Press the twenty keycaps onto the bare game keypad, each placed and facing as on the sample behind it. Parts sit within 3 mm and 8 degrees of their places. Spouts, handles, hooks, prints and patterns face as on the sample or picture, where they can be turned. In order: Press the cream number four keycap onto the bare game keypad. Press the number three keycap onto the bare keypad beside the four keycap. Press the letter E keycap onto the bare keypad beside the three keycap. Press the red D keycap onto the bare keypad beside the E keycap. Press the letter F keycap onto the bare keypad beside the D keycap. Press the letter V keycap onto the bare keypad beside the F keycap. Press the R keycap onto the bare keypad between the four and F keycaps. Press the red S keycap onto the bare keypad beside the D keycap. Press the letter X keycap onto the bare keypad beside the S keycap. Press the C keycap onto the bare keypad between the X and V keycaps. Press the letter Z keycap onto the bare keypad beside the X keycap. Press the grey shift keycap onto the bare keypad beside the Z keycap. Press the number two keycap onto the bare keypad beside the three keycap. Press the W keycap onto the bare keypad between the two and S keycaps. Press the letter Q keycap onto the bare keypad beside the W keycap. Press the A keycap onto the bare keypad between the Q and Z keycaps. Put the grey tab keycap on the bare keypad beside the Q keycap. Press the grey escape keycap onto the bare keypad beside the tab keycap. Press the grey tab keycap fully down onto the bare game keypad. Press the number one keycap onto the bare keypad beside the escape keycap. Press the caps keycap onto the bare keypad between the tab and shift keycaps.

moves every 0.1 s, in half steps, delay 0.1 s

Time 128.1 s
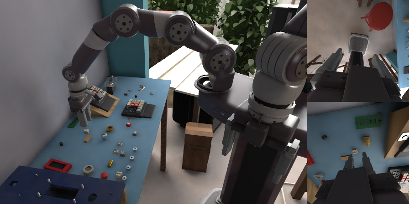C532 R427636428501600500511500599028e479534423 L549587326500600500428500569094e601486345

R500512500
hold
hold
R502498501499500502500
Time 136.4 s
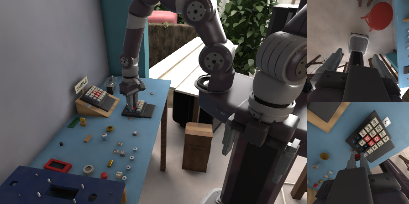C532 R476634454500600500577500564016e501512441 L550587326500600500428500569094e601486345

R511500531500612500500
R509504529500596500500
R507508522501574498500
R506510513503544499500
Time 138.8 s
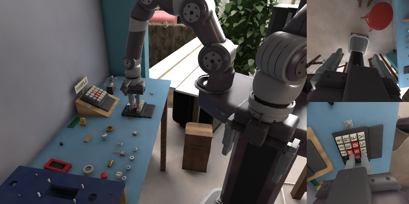C532 R478638462500600500598500481028e501516447 L550587326500600500428500569094e601486345

R503490499
hold
hold
R500498500
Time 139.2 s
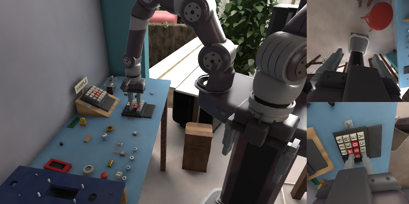C532 R478637462500600500598500481028e502515447 L550587326500600500428500569094e601486345

hold
hold
hold
R503498499499500502479
R503500499
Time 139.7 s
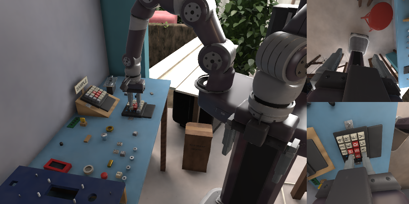C532 R478637462500600500598500481028e502515447 L550587326500600500428500569094e601486345

R503504499
R502506501
R502514501
R503520499
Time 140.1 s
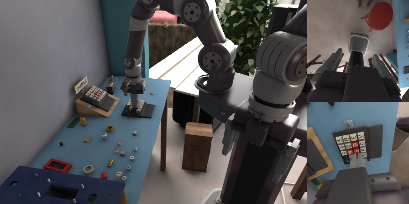C532 R478638462500600500598500480003e501516448 L550587326500600500428500569094e601486345

R503518499
hold
hold
R503494491499494497500
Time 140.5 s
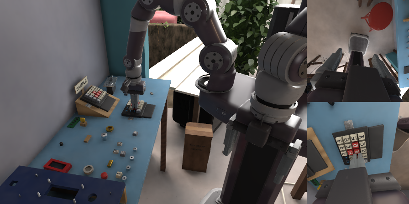C532 R478638462499600500598501481003e501517448 L550587326500600500428500569094e601486345

R503472480498484499524
R503466454500458500500
R509478425500430500500
R513490399500408500500
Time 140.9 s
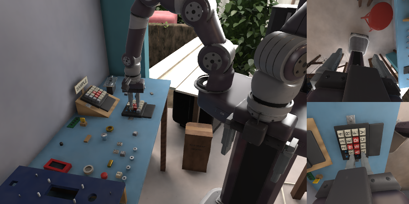C532 R478635457500600500600500496027e502513444 L549587327500600500428501569094e601486345

R513496386499394502500
R512498386497390501500
R512502390498396499500e487494426
R510512415498420499500e480506442 Le500500500
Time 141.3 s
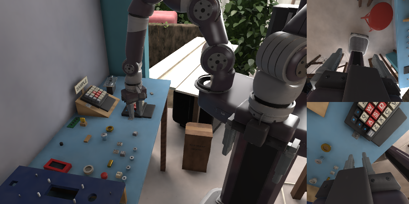C532 R480634434500600501576500565027e501510429 L550587326500600500428500569094e601486345

R508524439498442499500
R505528468498468499500
R502524488
R503514499
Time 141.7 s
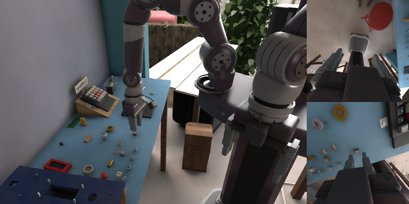C532 R481638421500600500540500592027e497513419 L549587326500600500428500569094e601486345

hold
hold
hold
R503516499
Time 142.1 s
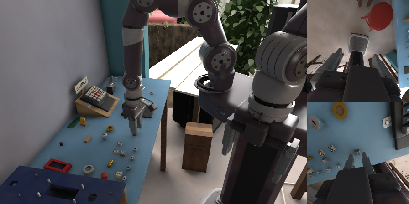C532 R481640420500600500540500592027e496514419 L549587326500600500428500569094e601486345

R503532499
R503526499
R503512499499500502485
hold
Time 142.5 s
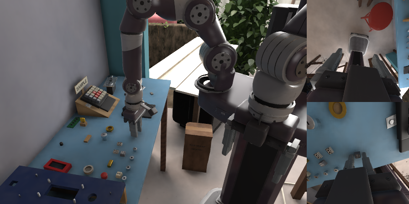C532 R481645420500600500540500592027e493519419 L549587326500600500428500569094e601486345

hold
R502496501500500500500
hold
R500498500500500500495
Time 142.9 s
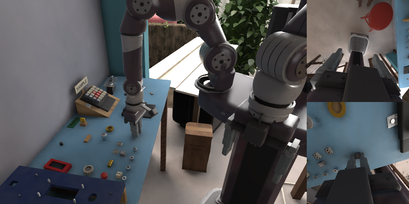C532 R481645420500600500540500592017e493519419 L550587326500600500428500569094e601486345

hold
hold
R502478505500506500500
R499458516500516500500
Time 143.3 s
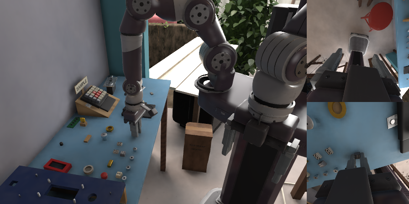C532 R481645420500600500540500592017e493519419 L549587326500600500428500569094e601486345

R493446540500542500500
R487446563500570500500
R479464586500594500500
R475486597503606499500
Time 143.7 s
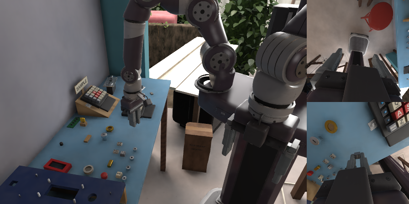C532 R479635428500600499566501575017e498511425 L550587326500600500428500569094e601486345

R474498601503610499500
R475500597503604499500
R482504576502582501500
R490508549502556501500
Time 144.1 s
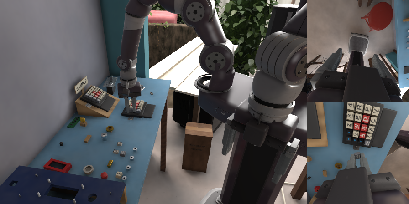C532 R473634449500600499600500507017e499512439 L549587326500600500428500569094e601486345

R495510526502530501500
R501510511502510501500
R501504503502502501500
hold
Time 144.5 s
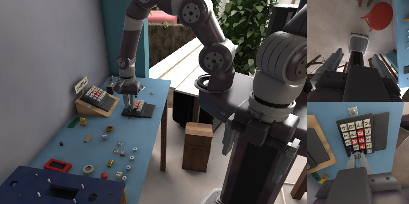C532 R472636457500600500598500481017e498515443 L550587326500600500428500569094e601486345

hold
R501508498500500500490
R501518498
R501518498
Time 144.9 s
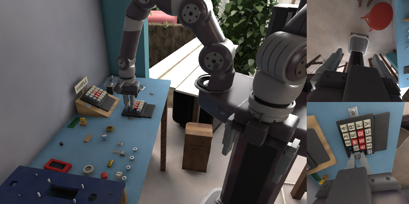C532 R472637457500600500598500480017e498516443 L550587326500600500428500569094e601486345

R500514500
R501516498
R503518499
R503516499
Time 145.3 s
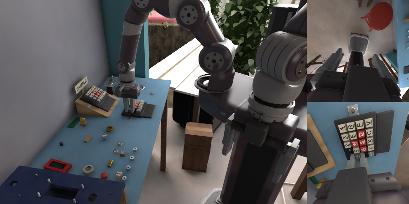C532 R471640457500600501598500480017e496519444 L550587326500600500428500569094e601486345

hold
hold
R503520499
R503524499
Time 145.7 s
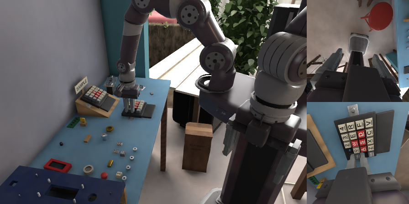C532 R471640457500600501598501480017e496519444 L550587326500600500428500569094e601486345

hold
hold
hold
R503512499498500499511
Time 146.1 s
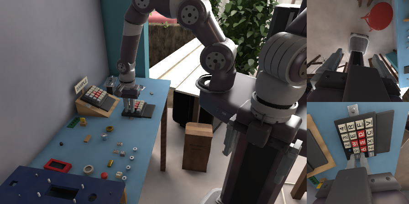C532 R471640457500600501598501480017e496519444 L550587326500600500428500569094e601486345

R503502499
R498500499
R496498499
hold
